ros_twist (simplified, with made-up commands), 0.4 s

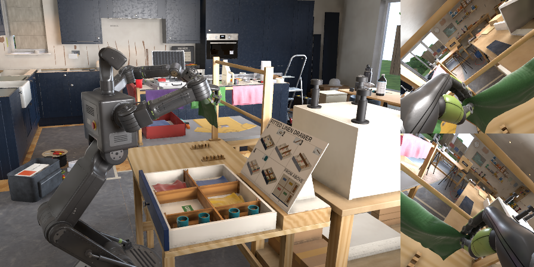R 580 -89 344, 28 -7 -96, 93 -23 29, 0, tips 16 38 124, 24 50 125, 5 49 124, -10 43 56, -22 42 51. L 644 136 343, 27 -9 -96, -91 29 -28, 0, tips 16 -41 122, 24 -54 124, 6 -53 123, -10 -43 56, -22 -42 51. Base. Camera -535 -1588 717, 54 79 -28, 83 -56 0

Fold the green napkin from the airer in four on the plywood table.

right_twist: {linear: {x: -0.079, y: -0.040, z: -0.028}, angular: {x: 0.05, y: 0.19, z: 0.01}}
right_gripper: {position: 0.000}
right_thumb: {thumb_x: 0.000, thumb_y: 0.000, thumb_z: 0.000}
right_index: {index_x: 0.000, index_y: 0.000, index_z: 0.000}
right_middle: {middle_x: 0.000, middle_y: 0.000, middle_z: 0.000}
right_ring: {ring_x: 0.000, ring_y: 0.000, ring_z: 0.000}
right_little: {little_x: 0.000, little_y: 0.000, little_z: 0.000}
left_twist: {linear: {x: -0.078, y: -0.039, z: -0.030}, angular: {x: 0.06, y: 0.17, z: 0.00}}
left_gripper: {position: 0.000}
left_thumb: {thumb_x: 0.000, thumb_y: -0.002, thumb_z: 0.000}
left_index: {index_x: 0.000, index_y: 0.000, index_z: 0.000}
left_middle: {middle_x: 0.001, middle_y: 0.003, middle_z: 0.000}
left_ring: {ring_x: 0.000, ring_y: 0.000, ring_z: 0.000}
left_little: {little_x: 0.000, little_y: 0.000, little_z: 0.000}
cmd_vel: {linear: {x: 0.000, y: 0.000}, angular: {z: 0.000}}
